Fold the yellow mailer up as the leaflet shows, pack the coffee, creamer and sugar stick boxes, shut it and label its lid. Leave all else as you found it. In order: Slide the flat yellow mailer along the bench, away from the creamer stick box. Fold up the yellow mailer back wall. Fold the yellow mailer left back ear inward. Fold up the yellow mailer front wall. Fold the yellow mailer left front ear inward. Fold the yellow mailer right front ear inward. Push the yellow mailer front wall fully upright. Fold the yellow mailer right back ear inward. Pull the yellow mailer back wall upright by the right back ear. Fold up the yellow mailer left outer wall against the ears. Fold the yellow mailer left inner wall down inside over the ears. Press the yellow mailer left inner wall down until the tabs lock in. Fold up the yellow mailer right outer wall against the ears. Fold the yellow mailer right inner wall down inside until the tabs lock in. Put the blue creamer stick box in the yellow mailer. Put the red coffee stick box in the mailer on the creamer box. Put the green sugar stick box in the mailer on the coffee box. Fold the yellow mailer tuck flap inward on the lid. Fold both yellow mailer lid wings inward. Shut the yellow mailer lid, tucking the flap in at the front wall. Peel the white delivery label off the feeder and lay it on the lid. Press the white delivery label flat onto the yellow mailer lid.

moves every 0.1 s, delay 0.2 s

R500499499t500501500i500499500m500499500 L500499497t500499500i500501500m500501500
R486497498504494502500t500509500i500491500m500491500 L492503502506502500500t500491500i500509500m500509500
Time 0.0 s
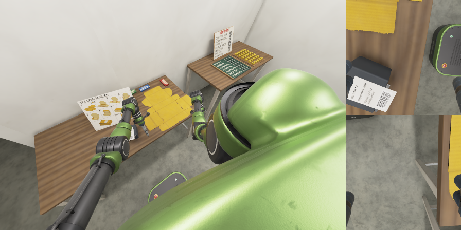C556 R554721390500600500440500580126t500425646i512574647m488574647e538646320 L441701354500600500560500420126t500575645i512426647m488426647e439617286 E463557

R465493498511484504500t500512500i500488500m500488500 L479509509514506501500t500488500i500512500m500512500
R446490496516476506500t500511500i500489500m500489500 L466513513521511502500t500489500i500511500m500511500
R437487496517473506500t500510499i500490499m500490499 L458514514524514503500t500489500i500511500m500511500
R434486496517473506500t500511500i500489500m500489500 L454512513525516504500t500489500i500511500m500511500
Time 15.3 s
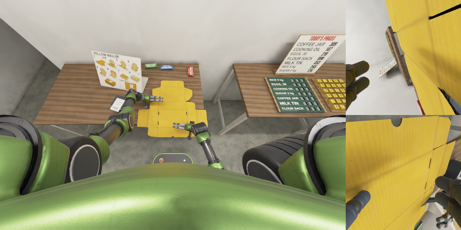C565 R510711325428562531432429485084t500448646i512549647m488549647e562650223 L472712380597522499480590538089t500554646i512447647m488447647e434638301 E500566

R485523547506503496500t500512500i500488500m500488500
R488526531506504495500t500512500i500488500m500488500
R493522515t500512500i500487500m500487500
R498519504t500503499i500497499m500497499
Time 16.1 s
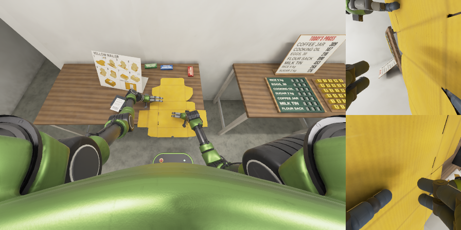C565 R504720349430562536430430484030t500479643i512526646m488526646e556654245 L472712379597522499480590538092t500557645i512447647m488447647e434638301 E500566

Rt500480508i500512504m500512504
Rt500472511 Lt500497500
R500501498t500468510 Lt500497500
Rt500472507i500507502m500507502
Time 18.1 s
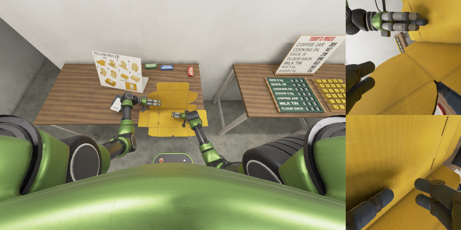C565 R504720350430561537430430484027t500479645i512523646m488523646e556654247 L471698364598518497486586549077t500548646i512454647m488454647e438650279 E500566

L496518524492496519500
L491523534487494520500
L488527535486493519500t500499500
L480529523488493521500
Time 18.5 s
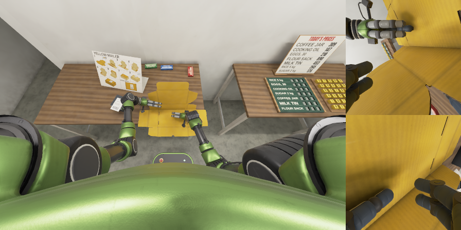C565 R504720350430561537430430483027t500479645i512523646m488523646e556654247 L470702366594535498470582549082t500552645i512452647m488452647e439651274 E500566

L473529508492493523500t500500501i500502500m500502500
L477517495494493523500t500493501i500504500m500504500
L488501489495492522500t500483499i500512499m500512499
L501489488496491520500t500474497i500518498m500518498
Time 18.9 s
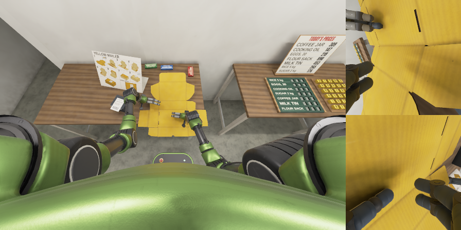C565 R504720350430561537430430484027t500479645i512523646m488523646e556654246 L462713372583556500447577535081t500552645i512453647m488453647e439648284 E500566

L510484487497490519500t500473495i500520498m500520498
L516484489498490518500t500503501i500498501m500498501
L521485490499490518500t500509502i500496501m500496501
L525489492500489517500t500515502i500492501m500492501
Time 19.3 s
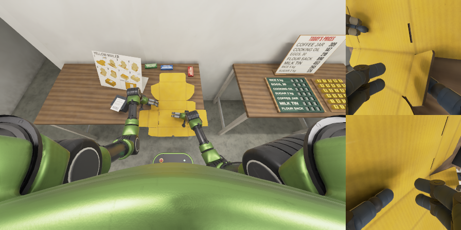C565 R504720350430561537430430484027t500479645i512523646m488523646e556654247 L461710368567574505427564525038t500527643i512471645m488471645e442650277 E500566

L527493494500489516500t500506501i500499500m500499500
L529497497499489513500
L530500498499490511500t500503500i500502500m500502500
L530505501499490510500t500494499i500504499m500504499
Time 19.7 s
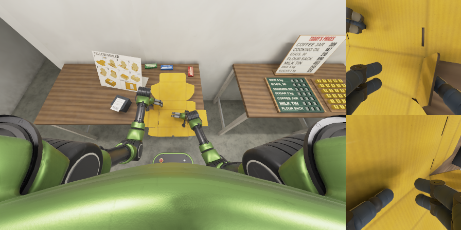C565 R504720350430561537430430483027t500478645i512523646m488523646e556654247 L469707366549586512413547514060t500542646i512464646m488464646e446652271 E500566

L529509503499490509500t500483497i500511498m500511498
L527513506499490509500t500474495i500517497m500517497
L525516508499490508500t500481496i500512498m500512498
L520518509499491508500t500488498i500510499m500510499
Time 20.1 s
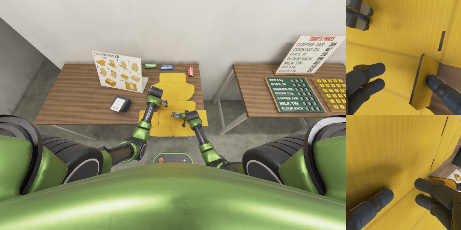C565 R504720350430561537430430483027t500478645i512523646m488523646e556654247 L478709366536592517407537502046t500534645i512471645m488471645e450651273 E500566

L516518509499492507500t500507504i500493503m500493503
L510513507499495505500t500511505
Lt500513504i500492502
Lt500509502
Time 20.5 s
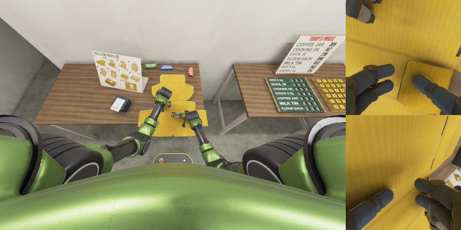C565 R503720350430561537430430483027t500478645i512523646m488523646e556654247 L484714369526595519404528492028t500523644i512478646m488478646e455649279 E500566

Lm500499500
hold
Lt500501500
Lt500499500
Lt500498499
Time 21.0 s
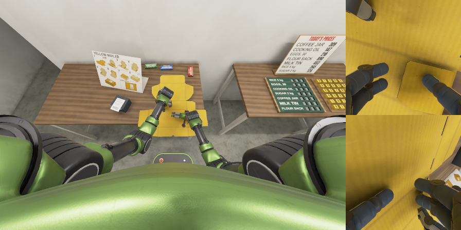C565 R504720350430561537430430483027t500478645i512523646m488523646e556654247 L485715369524595519404526491044t500534647i512472647m488472647e457648281 E500566

Lt500497499
Lt500496499
Lt500496499
hold
Lt500497500
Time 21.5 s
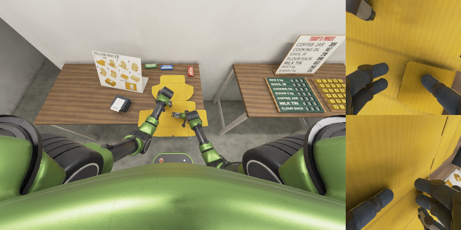C565 R504720350430561537430430483027t500478645i512523646m488523646e556654247 L485715369524595519404527491042t500531646i512472647m488472647e457648281 E500566

Lt500498500
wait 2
L501502502
hold
L501502502
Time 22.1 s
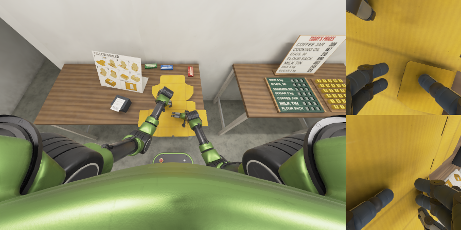C565 R504720350430561537430430483027t500478645i512523646m488523646e556654247 L485715369524595519404527491039t500529646i512472647m488472647e457648281 E500566

hold
hold
hold
R504510498496498499500 L501491483501501493500t500507500i500493500m500493500
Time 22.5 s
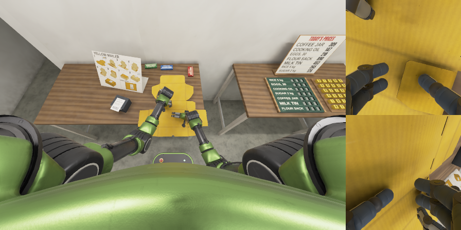C565 R504720350430561537430430483027t500478645i512523646m488523646e556654247 L485716370524595519404527491039t500528646i512472647m488472647e457648282 E500566

R504509499493497499500 L500481464502502485500t500510500i500492500m500492500
R504509500491496499500 L495475450502503478500t500511500
R504509500491497499500 L490474446500504474500t500508499i500496500
R503509500491496499500 L486479445498504472500t500502500
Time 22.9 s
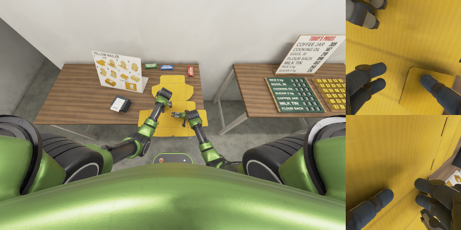C565 R503720350430562534430430484027t500478645i512523646m488523646e555654248 L485713365531593520406533492048t500533646i512468647m488468647e454650275 E500566

R503509500491496499500 L484485445495505472500t500498500
R504509500490496499500 L484493445493506472500
R504509500490496499500 L485500444492507473500
R504509500490496499500 L486505443491507474500
